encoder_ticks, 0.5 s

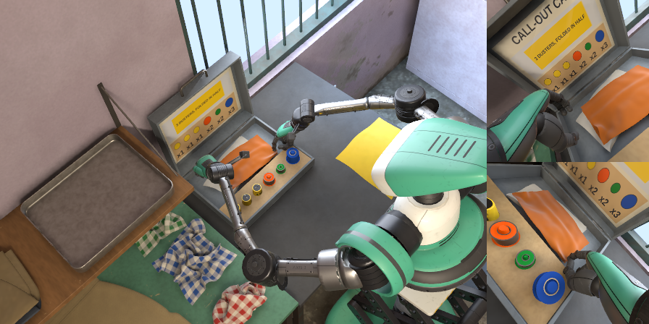R joints 81 26 -86 67 -109 58 -152, 613 -79 32, -27 0 -96, 91 31 -26, 0, tips 32 78 95, 28 110 121, 6 41 64, -10 37 58, -22 38 54. L joints 70 38 -59 72 51 -54 24, 698 213 116, 9 -6 -99, -99 14 -9, 40, tips 15 -19 124, 23 -74 126, 6 -74 125, -10 -40 66, -21 -39 60. Torso joints 218. Base. Camera -223 750 1751, 45 -33 -83, -70 -71 -10
2967,2341,1066,2814,805,2706,314,0,32,78,95,28,110,121,6,41,64,-10,37,58,-22,38,54,2845,2480,1377,2873,2631,1437,2323,40,15,-19,124,23,-74,126,6,-74,125,-10,-40,66,-21,-39,60,218,0,0,2048

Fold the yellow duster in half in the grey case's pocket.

3000,2360,1071,2860,794,2740,356,0,32,78,95,29,108,122,6,40,64,-10,37,59,-22,38,54,2845,2480,1377,2873,2631,1437,2323,39,15,-19,124,23,-74,126,6,-74,125,-10,-40,67,-21,-39,59,218,0,0,2048
